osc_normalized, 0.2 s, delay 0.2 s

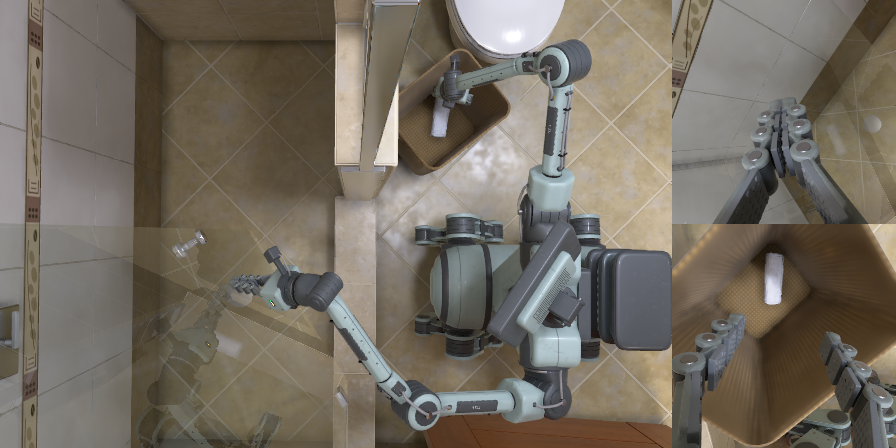R 242 -562 488, -14 -10 -99, -96 27 11, 72. L 772 -52 975, 79 -1 -62, -46 -68 -58, 0. Camera 524 -162 2293, 3 -1 -100, -100 -1 -3

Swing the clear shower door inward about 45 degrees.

[0.000, 0.000, 0.000, 0.000, 0.000, 0.000, -0.25, 0.082, 0.053, -0.002, 0.011, -0.007, 0.028, 1.00]
